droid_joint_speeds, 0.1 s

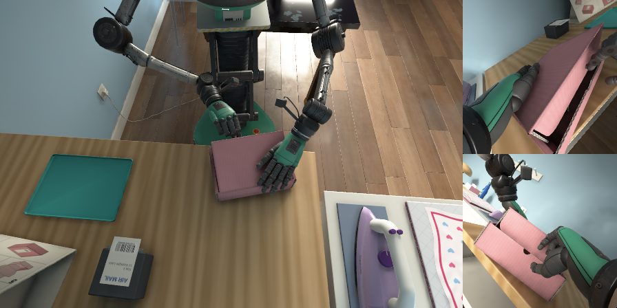R joints 52 43 -90 108 -46 -47 107, 516 -15 886, 66 30 -69, 63 28 73, 20, tips 15 22 125, 15 70 126, 6 43 74, -10 40 66, -21 39 60. L joints 38 24 -33 76 58 -52 -6, 595 88 845, -2 -34 -94, -88 45 -14, 29, tips 55 -104 74, 27 -143 97, 4 -153 103, -18 -144 98, -40 -122 85. Torso joints 293. Base. Camera 930 -42 1551, -47 1 -88, 5 100 -2

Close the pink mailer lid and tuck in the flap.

[-0.04, 0.03, 0.00, 0.04, -0.04, -0.02, 0.01, 0.78, 0.000, 0.000, 0.000, 0.000, 0.000, 0.000, 0.000, 0.000, 0.000, 0.000, 0.000, 0.000, 0.000, 0.000, 0.000, -0.16, 0.02, -0.01, 0.08, -0.10, 0.39, -0.22, 0.84, 0.000, 0.000, 0.000, 0.000, 0.000, 0.000, 0.000, 0.000, 0.000, 0.000, 0.000, 0.000, 0.000, 0.000, 0.000, 0.000, 0.000, 0.000, 0.00]
